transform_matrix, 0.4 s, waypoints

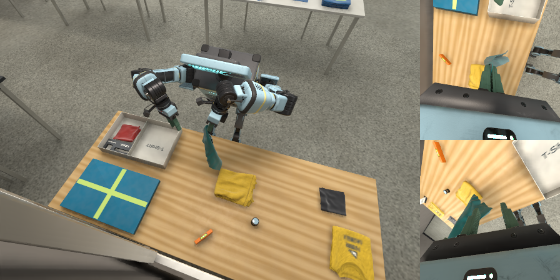R 543 -120 332, 13 35 -93, -43 -83 -37, 46. L 535 54 380, 18 -26 -95, -98 0 -19, 2. Base. Camera 1046 248 1136, -50 -19 -84, -33 94 -2
right matrix: 0.895 -0.426 0.128 0.543 -0.443 -0.826 0.348 -0.120 -0.043 -0.368 -0.929 0.332; gripper: 0.046
left matrix: -0.046 -0.982 0.185 0.535 -0.966 -0.003 -0.258 0.054 0.254 -0.190 -0.948 0.380; gripper: 0.002
base: 0.000 0.000 0.000

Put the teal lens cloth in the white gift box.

right matrix: 0.983 -0.153 0.099 0.540 -0.179 -0.905 0.386 -0.134 0.030 -0.397 -0.917 0.315; gripper: 0.052
left matrix: -0.040 -0.980 0.195 0.534 -0.978 -0.002 -0.209 0.050 0.206 -0.199 -0.958 0.381; gripper: 0.000
